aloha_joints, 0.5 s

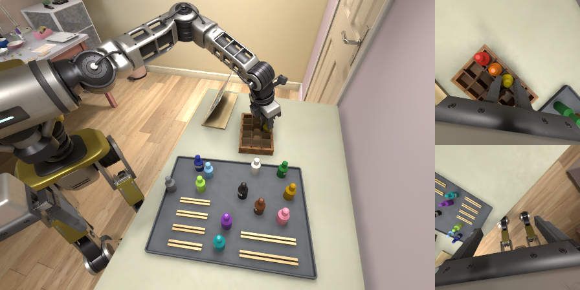R joints 115 11 -90 86 114 -96 76, 403 16 267, 0 0 -100, 0 -100 0, 110. L joints 39 103 -58 93 -97 67 73, 307 634 70, 6 28 -96, 97 -24 -1, 26. Torso joints 376. Base. Camera 623 184 560, -54 38 -75, 62 79 -4
[0.687, 1.800, -1.011, 1.625, -1.701, 1.169, 1.282, 0.24, 2.009, 0.185, -1.568, 1.493, 1.996, -1.684, 1.334, 1.00, 0.376, 0.000, 0.000, 0.000]

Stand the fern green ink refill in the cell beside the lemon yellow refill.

[0.726, 1.683, -0.813, 1.549, -1.700, 1.420, 1.196, 0.24, 2.009, 0.184, -1.568, 1.492, 1.996, -1.684, 1.333, 1.00, 0.376, 0.000, 0.000, 0.000]
